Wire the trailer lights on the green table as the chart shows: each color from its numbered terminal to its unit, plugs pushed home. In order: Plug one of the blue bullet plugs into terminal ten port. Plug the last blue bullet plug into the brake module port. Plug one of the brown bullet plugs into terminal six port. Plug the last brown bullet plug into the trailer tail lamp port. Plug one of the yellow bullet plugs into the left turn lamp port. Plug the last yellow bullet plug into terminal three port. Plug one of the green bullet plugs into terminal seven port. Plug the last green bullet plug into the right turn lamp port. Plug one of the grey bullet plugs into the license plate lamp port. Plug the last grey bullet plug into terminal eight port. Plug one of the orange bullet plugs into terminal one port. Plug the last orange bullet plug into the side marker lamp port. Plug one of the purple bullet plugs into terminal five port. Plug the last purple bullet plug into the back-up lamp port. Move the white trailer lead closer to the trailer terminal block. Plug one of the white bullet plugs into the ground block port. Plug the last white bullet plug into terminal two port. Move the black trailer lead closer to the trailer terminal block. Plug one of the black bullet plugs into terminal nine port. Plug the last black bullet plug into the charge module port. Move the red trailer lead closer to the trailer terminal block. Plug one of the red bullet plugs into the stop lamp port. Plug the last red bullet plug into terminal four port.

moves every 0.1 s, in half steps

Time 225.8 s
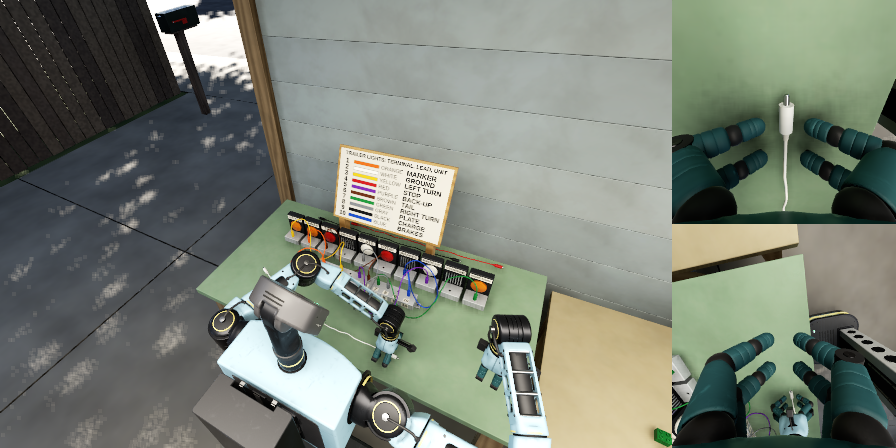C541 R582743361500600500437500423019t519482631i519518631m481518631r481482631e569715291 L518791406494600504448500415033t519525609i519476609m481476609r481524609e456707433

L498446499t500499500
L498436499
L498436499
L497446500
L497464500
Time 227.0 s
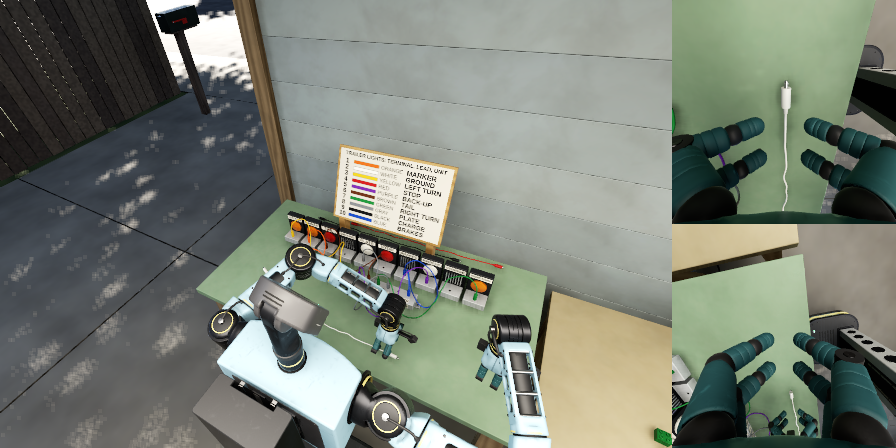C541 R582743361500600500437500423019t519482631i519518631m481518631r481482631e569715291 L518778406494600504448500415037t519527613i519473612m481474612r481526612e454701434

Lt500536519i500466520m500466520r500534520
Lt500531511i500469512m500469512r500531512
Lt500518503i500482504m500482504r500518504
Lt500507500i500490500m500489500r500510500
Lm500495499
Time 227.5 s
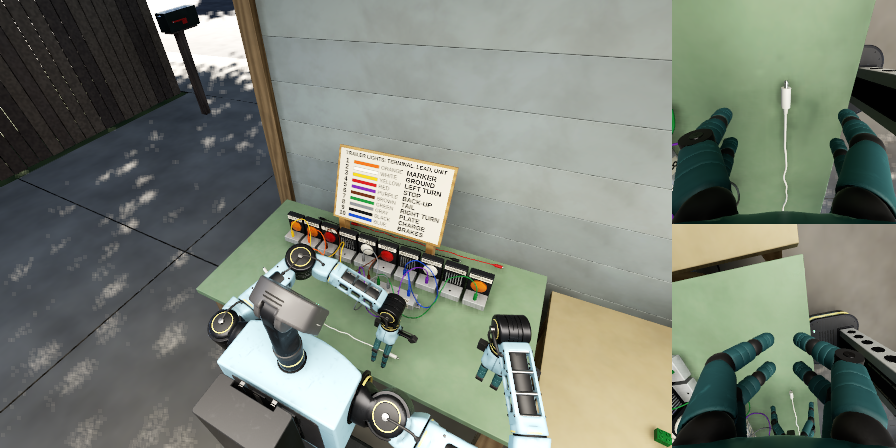C541 R582743361500600500437500423019t519482631i519518631m481518631r481482631e569715291 L518778406494600504448500415112t519565631i519437632m481437632r481563631e454701434

Lr500503500
R497496500 L498496499e504494495
R497488500e500490500 L498488499e504486495
R497476500e500476500 L498476499e503474497
R497460497e500462500 L497462500e501462498
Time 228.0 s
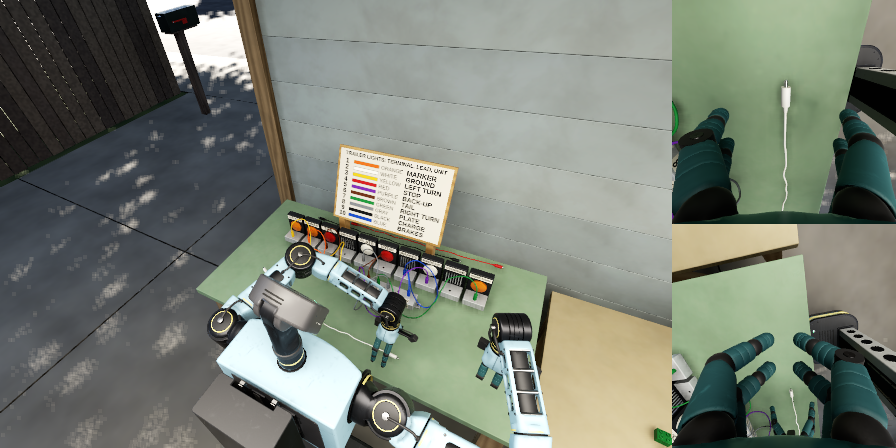C541 R582741362500600500437500423019t519482631i519518631m481518631r481482631e569714291 L518776406494600504448500415112t519566631i519434631m481434631r481566631e455699433

R497448497e502452501 L496448499e501452498
R497438497e502448504 L496438499e500448500
R497436500e502444504 L497436500e500444500
R497436500e502442504 L497438500e501442498
R497440500e502442501 L497442500e503444497
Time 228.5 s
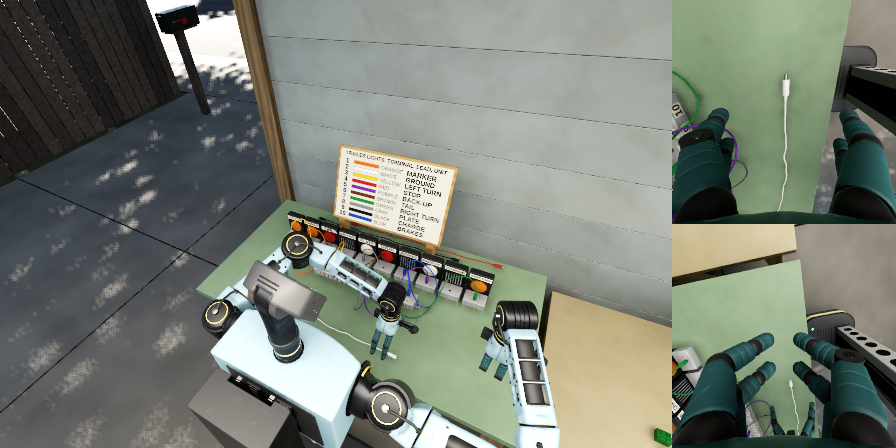C541 R582729361500600500437500423019t519482631i519518631m481518631r481482631e569703292 L518764406494600504448500415112t519566631i519434631m481434631r481566631e454688434

R497448497e500448500 L497448497e501450498
R497448497e500450500 L497450497e501454498
R498452499e500454500 L497454497e503456500
R497450500e500450500 L497450500e503452500
R497444500e502444501 L497444500e503446500
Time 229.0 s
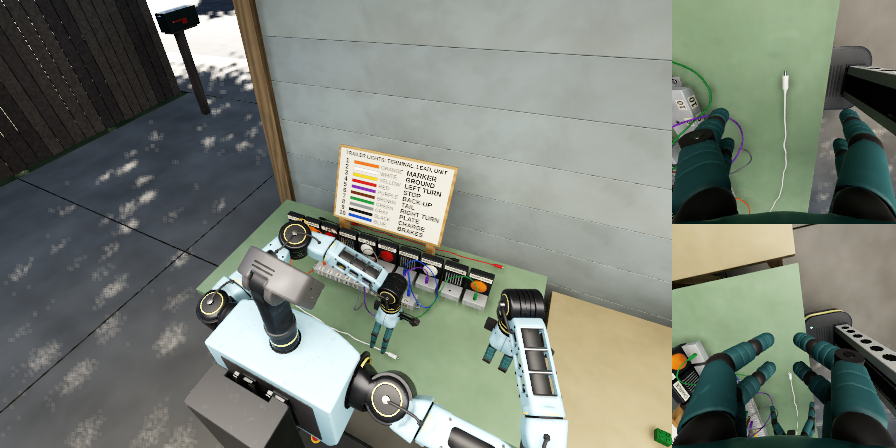C541 R582719361500600500437500423019t519482631i519518631m481518631r481482631e569693292 L518754406494600504448500415112t519566631i519434631m481434631r481566631e454677434

R496442499e500440500 L497440500e503442497
R496444499e500446500 L497444500e503448497
R496452499e500454500 L497454497e503456497
R497456500e502458501 L497458497e503460500
R498450499e502452501 L498452499e503454500
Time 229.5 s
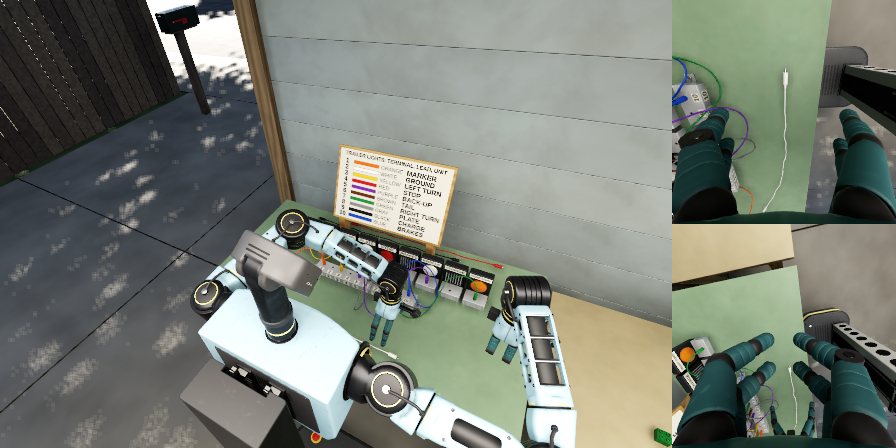C541 R582708361500600500437500423019t519482631i519518631m481518631r481482631e569682292 L518743406494600504448500415112t519566631i519434631m481434631r481566631e454667433

R498446499e500446500 L497446500e503448500
R497440497e500440500 L497442500e501444498
R496444499e500446500 L496444499e501448498
R496452499e500450500 L496452499e501452498
R496466499e498458499 L496466499e504462498
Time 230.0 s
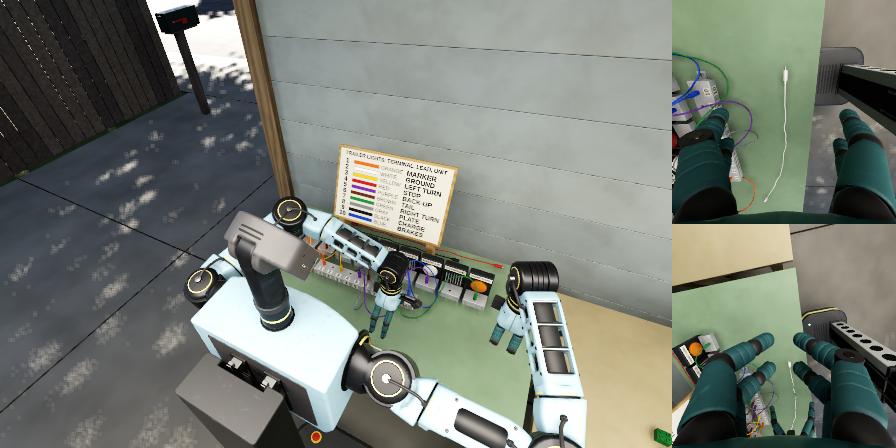C541 R582697361500600500437500423019t519482631i519518631m481518631r481482631e569671292 L518733406494600504448500415112t519566631i519434631m481434631r481566631e454656434

hold
L498492499
hold
R497496500
hold
hold
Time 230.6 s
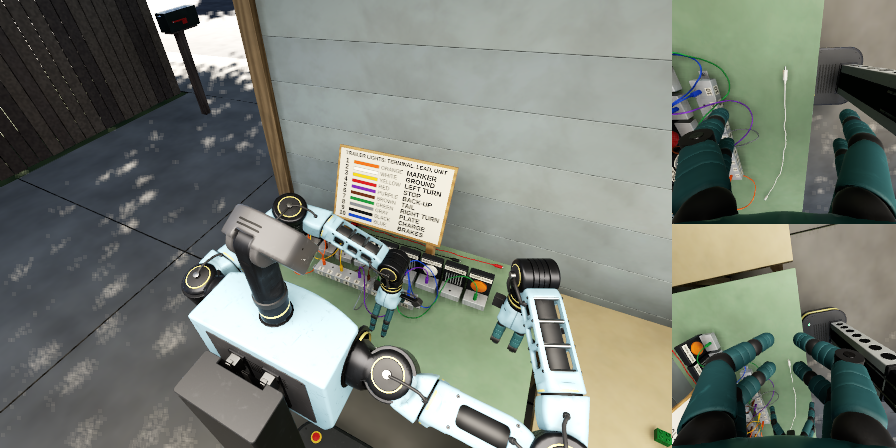C541 R582696361500600500437500423019t519482631i519518631m481518631r481482631e569668291 L518731406494600504448500415112t519566631i519434631m481434631r481566631e455653433

hold
R496504499498500496500 L492502506500490500500t500488500i500512500m500512500r500488500
R496510502495500493500 L487506516500480500500
R495518503492498488500 L483512525501468498500t500490499i500511500m500512500
R495522506490498484500 L479514532500460497500t500491499i500510499m500511499r500491499
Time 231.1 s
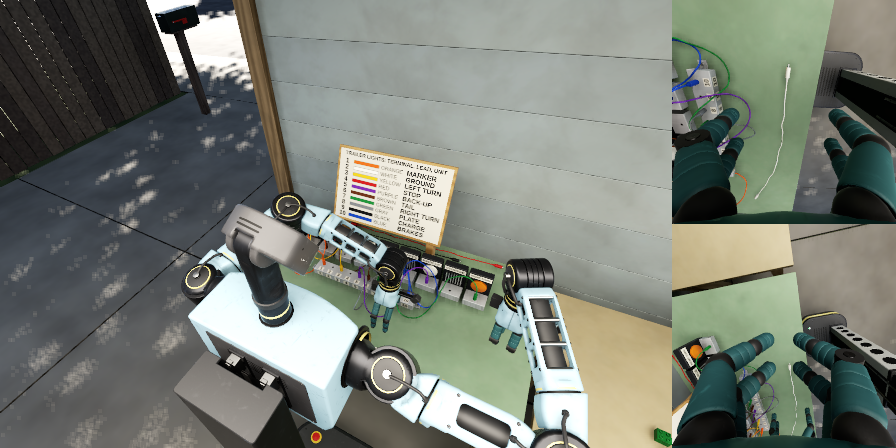C541 R582698362504600497437500422019t519482631i519518631m481518631r481482631e569668292 L517733408494600503458501409092t519554631i519446631m481446631r481555632e453653435

R492524506488498483500 L477516538500454497500t500490500i500511500m500511500r500490500
R492526506488498483500 L476516539500450497500t500488500i500511500m500512500r500489500
R493526505488498483500 L476516539501450498500t500488500i500512500m500512500r500489500
R493528505488498483500 L474516538501450498500t500489500i500511500m500512500r500489500
R495528506488498483500 L474516538501450498500t500489500i500511500m500512500r500489500
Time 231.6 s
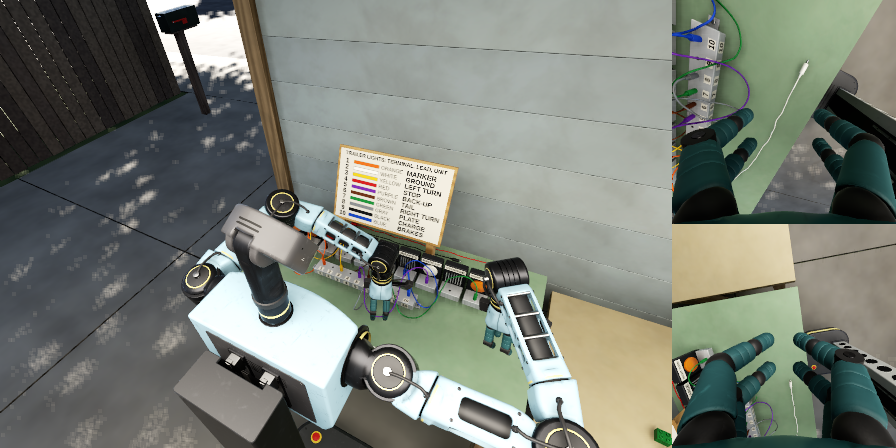C541 R582704363516598489438501421019t519482631i519518631m481518631r481482631e571666294 L512736416495600502492501400059t519537631i519462631m481463631r481540632e448653439

R493528505487498481500 L473516540500450497500t500488500i500512500m500512500r500489500
R494528508488498480500 L473516540500450497500t500488500i500512500m500512500r500488500
R492526506490496481500 L471518539500450497500t500488500i500512500m500512500r500488500
R492528506488498483500 L471516539501450498500i500513500m500512500r500487500
R493528505488498483500 L470516537503450497500t500494500i500506500m500505500r500492500
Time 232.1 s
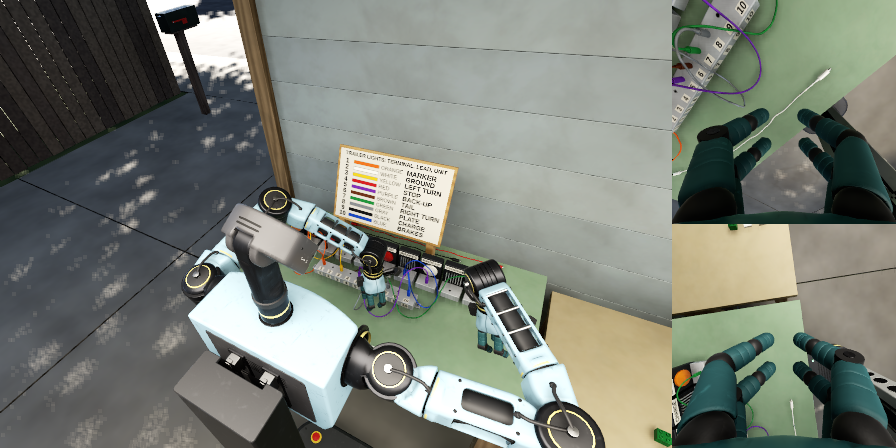C541 R581710364529594480440502420019t519482631i519518631m481518631r481482631e573665299 L507740425496600500528501404026t519521631i519478632m481479631r481523632e442654443

R493528505488498483500 L468516539503452497500t500496500i500506500m500505500r500494500e473494514
R493528505488498483500 L468516539503452497500t500497499i500504499m500504499r500496499
R492528506488498483500 L468516539504452498500t500494498i500509497m500509497r500491497
R492528506487498481500 L466514539505450497500t500499500i500501500m500501500r500498500
R494528508487498481500 L464514538508450496500
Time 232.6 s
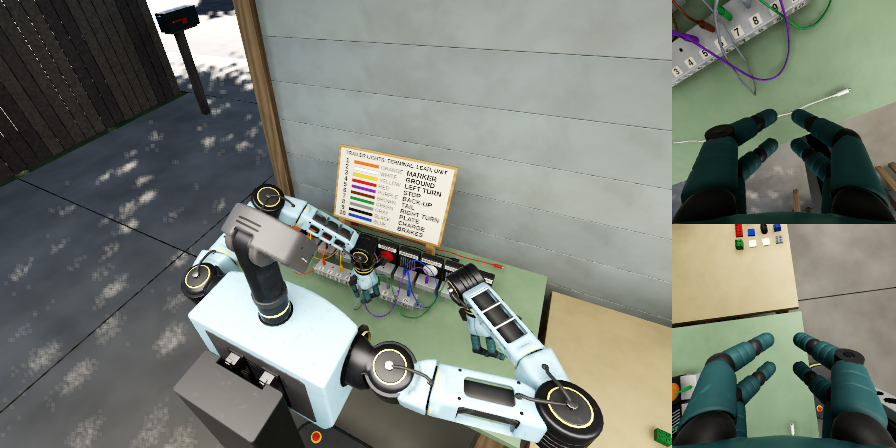C541 R581716366541587472441502419019t519482631i519518631m481518631r481482631e576663306 L501743433498600502559502420015t519516630i519485630m481485630r481516630e436653446

R494528508488498483500 L461512538511452496500i500497501r500502501
R492530506488498483500 L460512537514454496500
R492530506490496481500 L458510536517454495500t500501500
R493530505488496483500e507494552 L458508536519454495500
R494528508488498483500e509496556 L457508534523456498500
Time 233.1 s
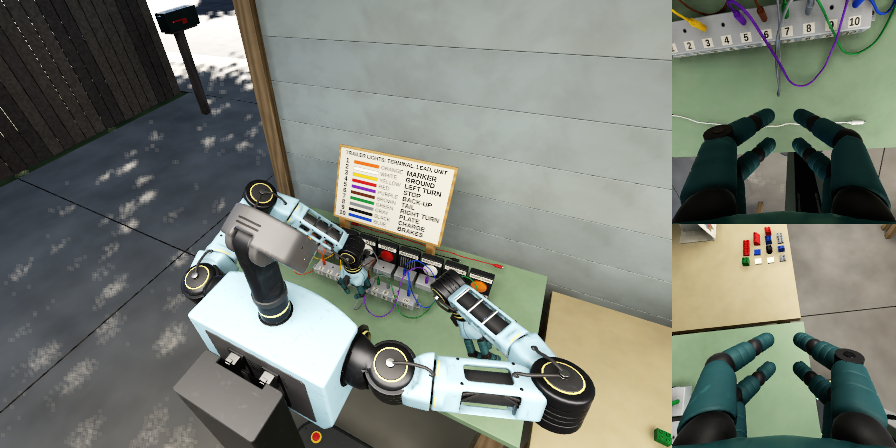C541 R581723367552578466443502418019t519482631i519518631m481518631r481482631e578663315 L494746441500599512583507444019t519517631i519483631m481483631r481517631e431650448

R494528508488498483500e507498558 L455506533525458497500
R492530506488498483500 L455506533528460497500e490496502
R492530506488498483500 L454504532531460497500e489500504
R492530506488498483500 L453504529532462498500e489514507
R492530506488498483500 L454502527534464499500e496516505
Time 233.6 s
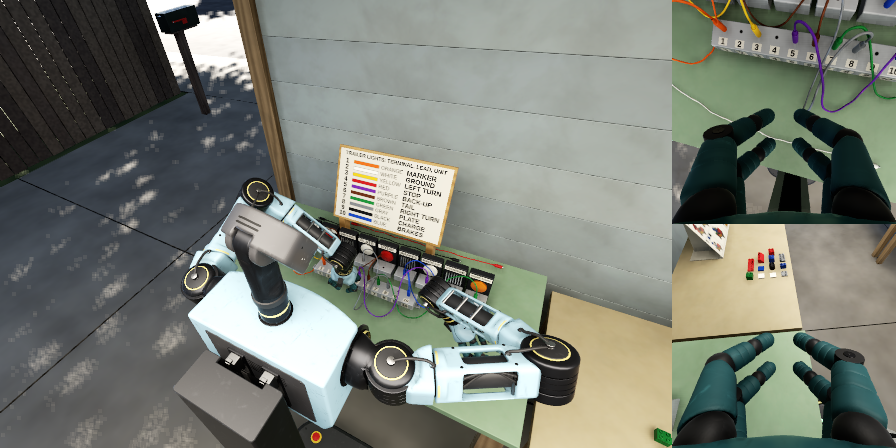C541 R580729369561568460444502417019t519482631i519518631m481518631r481482631e579664326 L485747448495595532595514472019t519518631i519482631m481483631r481517631e429648448

R493532505488498483500 L454500527536466501500e503516503
R492532504488498483500e495508563 L456500526538468500500e510516500
R492532504488498483500e493504566 L455500523540468502500e512524502
R492532504488496483500e490504569 L455500523542470503500e516524500
R491532505488496483500e486508568 L455498523542470503500e520528498
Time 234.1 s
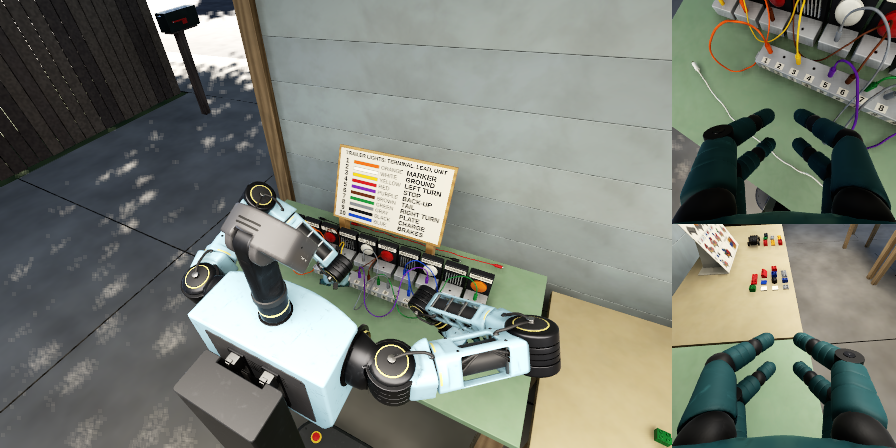C541 R579735370570556455446501416019t519482631i519518631m481518631r481482631e578665339 L476747454485583554598518499019t519518631i519482631m481483631r481518631e429652449

R490534502488498483500e482510570 L457500524542470503500e520536498
R490534502490498481500e481516567 L457500522542470503500e514540501
R490536502490498481500e478520565 L457502522542470503500
R489536501488498483500e476524561 L458502520542472503500
R487538497488498483500e473528558 L458502520542472503500
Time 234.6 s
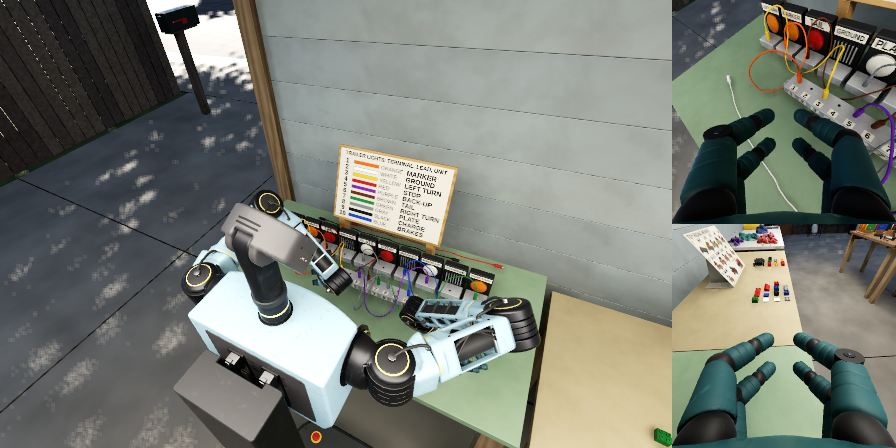C541 R578743370577542452447501415019t519482631i519518631m481518631r481482631e575669353 L467747460471564571596516525019t519518631i519482631m481483631r481518631e433659448

R487540494488498483500e469528560 L458504520542472503500
R484544487490496484500 L456506519540470502500
R481548479490498487500 L455508517540470502500
R477544471 L455512515540470502500
R475540461 L454518509539472503500e529546483
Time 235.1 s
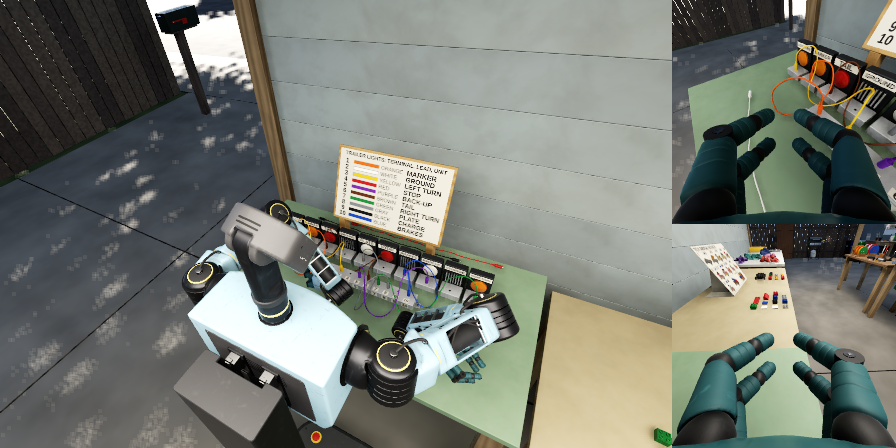C541 R575752367581531450448500415019t519482631i519518631m481518631r481482631e569677362 L458748464454543578588507548019t519518631i519482631m481483631r481518631e438667446

R476536460 L455534492533476504500
R477532461 L456548475524482502500
R481526466500500500500 L464554465516490500500
R485518475 L471548466
L482532475
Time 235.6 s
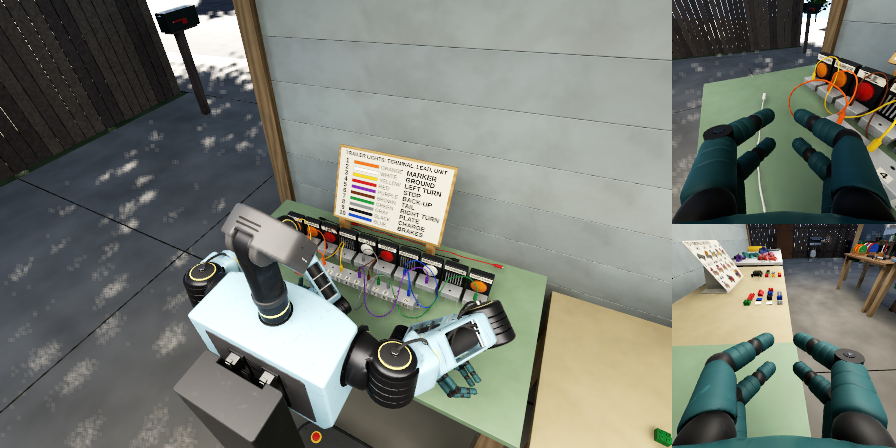C541 R571758360581531451448500415019t519482631i519518631m481518631r481482631e568682361 L450757460446530579582500557019t519518631i519482631m481483631r481518631e442678443

hold
R497500497
hold
hold
B501503500
B503511500
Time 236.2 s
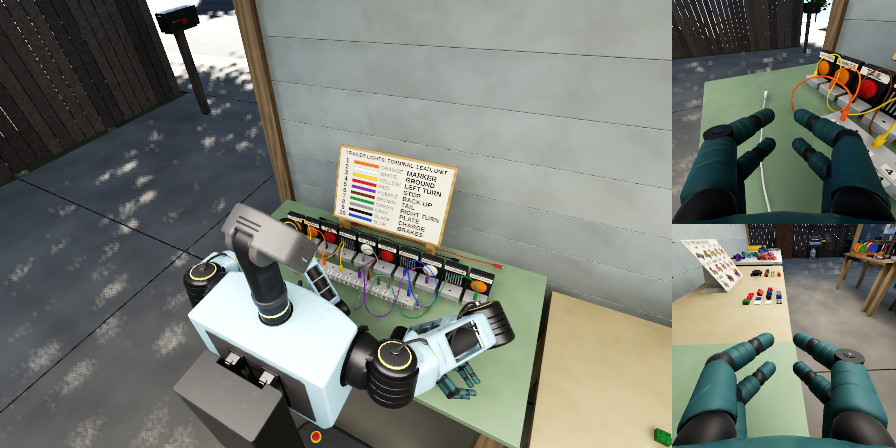C541 R570758360581531450448500415019t519482631i519518631m481518631r481482631e568683361 L450758459446530579582500557019t519518631i519482631m481483631r481518631e442680442

B507523499
B511535499
B514546499
B516555499
B518561499
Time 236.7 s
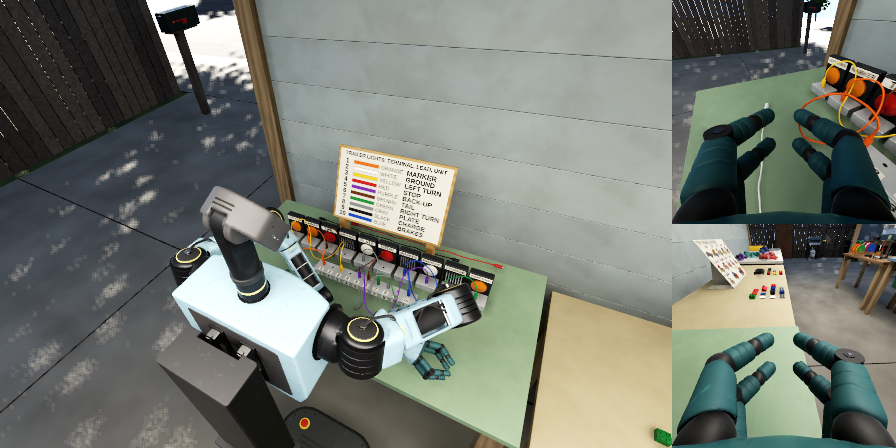C541 R554758376581531450448500415019t519482631i519518631m481518631r481482631e554683375 L434758475446531579583500556019t519518631i519482631m481483631r481518631e428680457

B519564499
B520566499
B519565498
B518561498
B516554499
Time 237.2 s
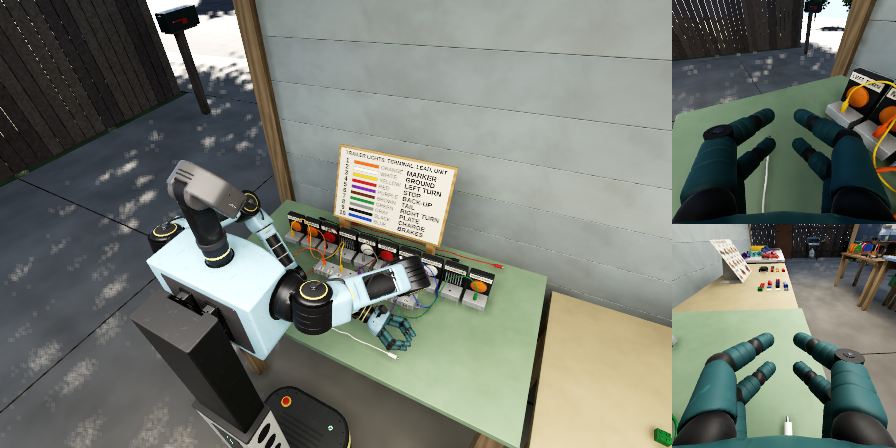C541 R531758400581531450447500415019t519482631i519518631m481518631r481482631e530683399 L411758500447531579583500556019t519518631i519482631m481483631r481518631e405680481

B514545500
B511535500
B507523499
B503511499
hold
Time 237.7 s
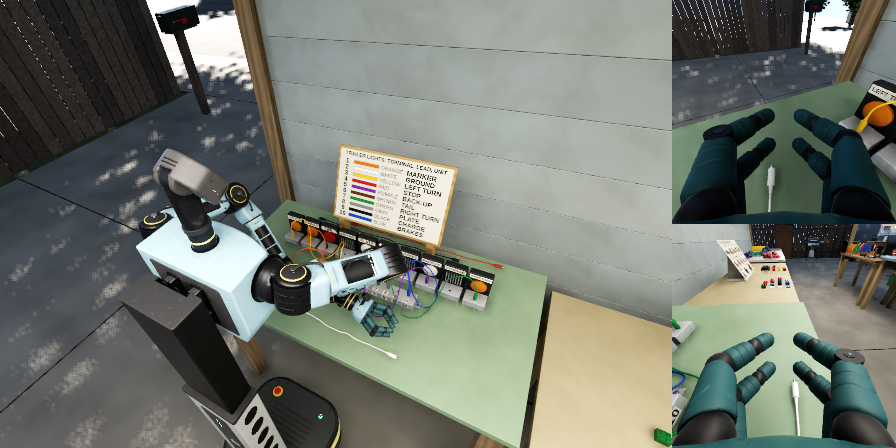C541 R521758410581530449447500415019t519482631i519518631m481518631r481482631e519683411 L401758510447531579583500556019t519518631i519482631m481483631r481518631e394680493

hold
hold
hold
hold
hold
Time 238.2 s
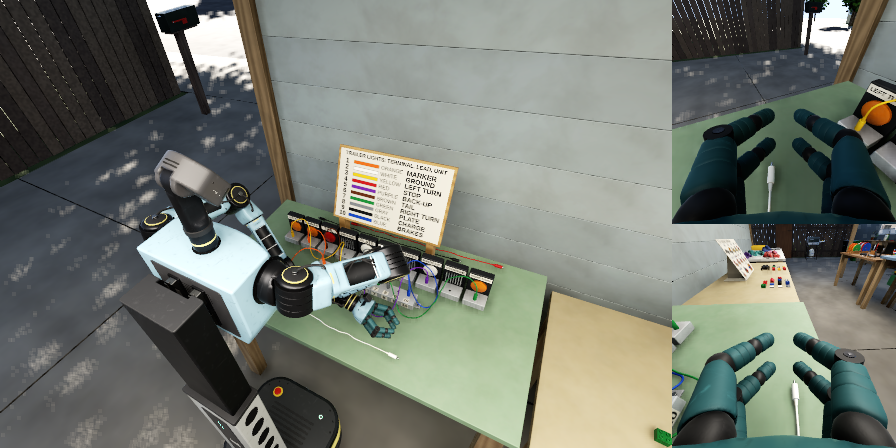C541 R522758409581531450447500415019t519482631i519518631m481518631r481482631e519683411 L402758509447531579583500556019t519518631i519482631m481483631r481518631e394680493

hold
hold
hold
hold
hold
R496520492 L493520497
